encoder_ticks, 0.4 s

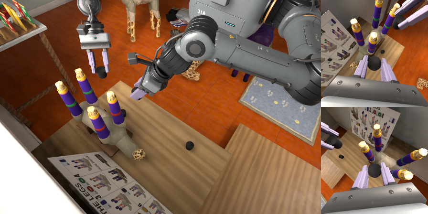R joints 98 60 -87 110 -63 3 -83, 553 -212 363, 40 41 -82, 72 -69 0, 37. L joints 91 25 -79 96 -67 -1 -83, 545 -38 363, 24 -51 -82, -90 -44 1, 37. Torso joints 386. Base. Camera 810 251 838, -46 -32 -83, -62 79 3
3159,2731,1057,3303,1335,2087,1104,37,3089,2336,1148,3144,1287,2032,1106,37,386,0,0,2048

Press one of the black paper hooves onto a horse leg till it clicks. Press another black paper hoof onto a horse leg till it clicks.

3192,2747,1050,3161,1302,2165,979,33,3133,2176,1127,2924,1295,2067,1054,33,387,0,0,2048
